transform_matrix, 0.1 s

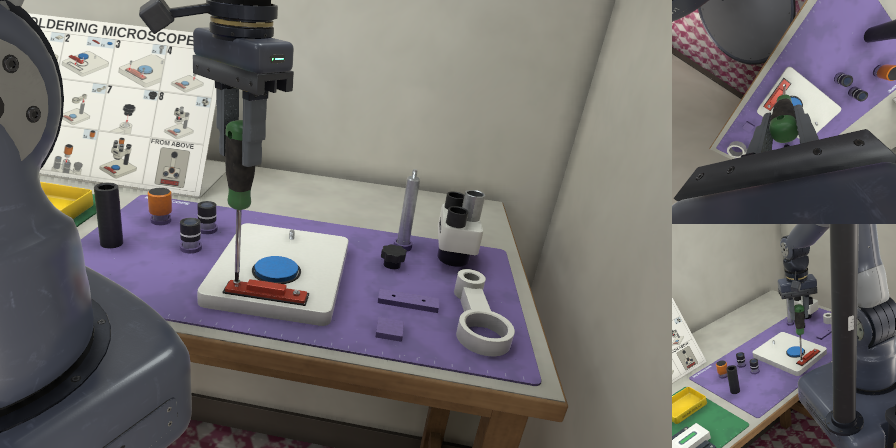R 372 53 987, 0 0 -100, 19 98 0, 31. Base. Camera -58 -331 1177, 78 46 -43, 54 -84 9
matrix: -0.981 0.193 0.001 0.372 0.193 0.981 0.000 0.053 -0.001 0.000 -1.000 0.987; gripper: 0.031
base: 0.000 0.000 0.000

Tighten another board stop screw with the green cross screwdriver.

matrix: -0.764 0.645 0.000 0.371 0.645 0.764 -0.001 0.054 -0.001 -0.001 -1.000 0.985; gripper: 0.022
